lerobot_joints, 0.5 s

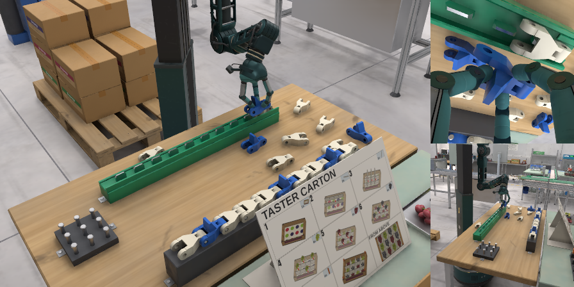R joints 48 -7 129 -40 -111 -99, 214 -238 128, 15 -9 -98, 80 59 7, 27, tips 0 -21 152, 19 11 152, -19 11 152. Torso joints 811. Base. Camera 262 -1548 921, -12 80 -59, 99 13 -4
{"j1.pos": 48.2, "j2.pos": -7.0, "j3.pos": 128.6, "j4.pos": -39.9, "j5.pos": -111.0, "j6.pos": -99.1, "grip.pos": 18, "thumb_x.pos": 0.0, "thumb_y.pos": -21.0, "thumb_z.pos": 151.9, "index_x.pos": 18.9, "index_y.pos": 10.9, "index_z.pos": 152.3, "middle_x.pos": -19.4, "middle_y.pos": 11.2, "middle_z.pos": 151.7, "t1.pos": 811.0, "forward.pos": 0.0, "left.pos": 0.0, "turn_left.pos": 0.0}

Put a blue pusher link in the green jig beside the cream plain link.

{"j1.pos": 46.7, "j2.pos": -9.2, "j3.pos": 126.9, "j4.pos": -45.3, "j5.pos": -109.5, "j6.pos": -109.7, "grip.pos": 8, "thumb_x.pos": 0.0, "thumb_y.pos": -13.0, "thumb_z.pos": 148.9, "index_x.pos": 8.9, "index_y.pos": 2.9, "index_z.pos": 147.3, "middle_x.pos": -9.4, "middle_y.pos": 4.2, "middle_z.pos": 146.9, "t1.pos": 811.0, "forward.pos": 0.1, "left.pos": 0.0, "turn_left.pos": 0.0}
